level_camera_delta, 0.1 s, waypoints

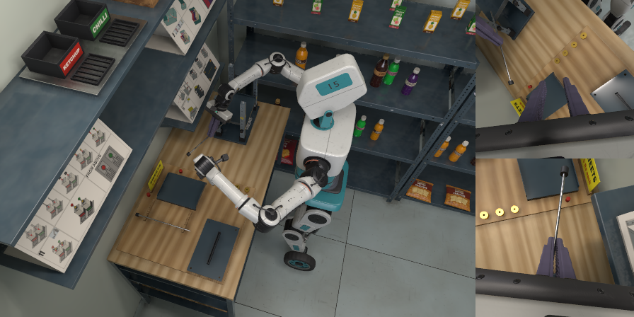R -146 1529 1156, -32 91 -24, -76 -9 65, 5. L -130 1437 867, 1 91 41, 61 32 -72, 36. Base. Camera 1727, -1 83 55, 100 1 0

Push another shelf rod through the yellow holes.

R493487503504470504495 L478522529535506502500 B500500500
